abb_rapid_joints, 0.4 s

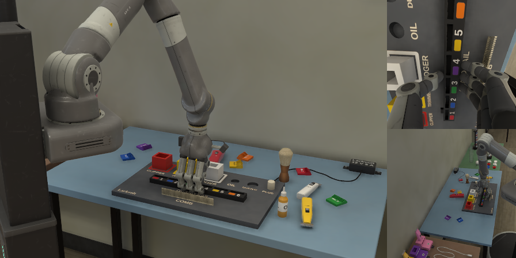R joints -36 50 -30 127 65 28 81, 447 52 40, -2 0 -100, -80 -60 2, 37, tips 0 -31 175, 30 30 178, 0 30 178, -30 30 178. Torso joints 864. Base. Camera -233 -1195 732, 45 83 -33, 88 -47 0
MoveAbsJ [-36.2,50.1,-30.2,127.2,64.6,28.0,81.2], vmax, fine, tool0;
g_MoveTo 37.3;
Set_thumb [0.0,-30.7,175.5];
Set_index [30.3,30.0,177.9];
Set_middle [0.0,29.9,178.0];
Set_ring [-30.3,29.9,178.1];
Set_torso [864.4];
Set_base [0.0,0.0,0.0];

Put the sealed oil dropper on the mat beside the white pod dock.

MoveAbsJ [-36.4,49.2,-30.8,127.6,63.3,28.3,80.9], vmax, fine, tool0;
g_MoveTo 41.9;
Set_thumb [0.0,-34.3,175.4];
Set_index [30.3,32.1,177.9];
Set_middle [0.0,30.3,178.0];
Set_ring [-30.3,30.4,178.1];
Set_base [0.1,0.0,0.0];
